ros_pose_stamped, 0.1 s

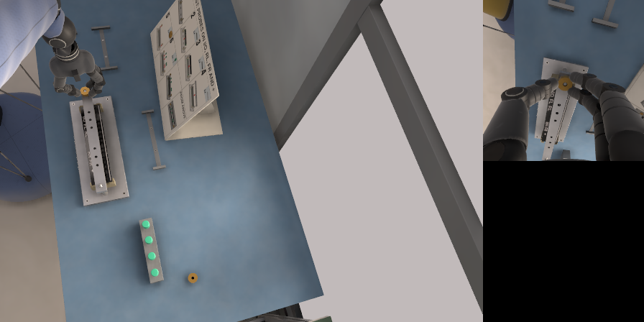R 528 -113 964, -1 0 -100, 89 46 -1, 18, tips 0 -21 177, 15 20 178, -15 19 177. Base. Camera 876 -682 2002, 13 36 -93, 99 6 16
pose: {position: {x: 0.5278, y: -0.1134, z: 0.9635}, orientation: {x: -0.520, y: -0.854, z: 0.003, w: 0.004}}
gripper: {position: 0.0178}
thumb: {thumb_x: 0.0000, thumb_y: -0.0208, thumb_z: 0.1766}
index: {index_x: 0.0152, index_y: 0.0200, index_z: 0.1776}
middle: {middle_x: -0.0152, middle_y: 0.0190, middle_z: 0.1773}
base: {forward: 0.0000, left: 0.0000, turn_left: 0.000}

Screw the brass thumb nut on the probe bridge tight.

pose: {position: {x: 0.5279, y: -0.1134, z: 0.9644}, orientation: {x: -0.471, y: -0.882, z: 0.003, w: 0.004}}
gripper: {position: 0.0260}
thumb: {thumb_x: 0.0000, thumb_y: -0.0258, thumb_z: 0.1766}
index: {index_x: 0.0152, index_y: 0.0250, index_z: 0.1776}
middle: {middle_x: -0.0152, middle_y: 0.0240, middle_z: 0.1773}
base: {forward: -0.0001, left: 0.0000, turn_left: 0.000}
